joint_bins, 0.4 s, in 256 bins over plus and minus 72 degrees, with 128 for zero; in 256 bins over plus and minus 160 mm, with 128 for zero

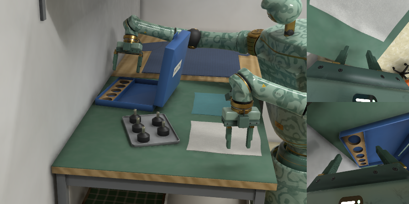R joints 99 52 -51 45 125 -114 -24, 679 -486 80, 27 36 -89, -80 60 0, 104. L joints 102 59 -71 101 135 -130 -18, 558 329 64, -1 0 -100, -96 28 1, 53. Torso joints 130. Base. Camera 1296 1512 747, -33 -87 -37, -94 35 2

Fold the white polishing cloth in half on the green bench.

126 124 129 121 124 131 121 241 128 128 128 128 128 128 128 123 128 128 128 128
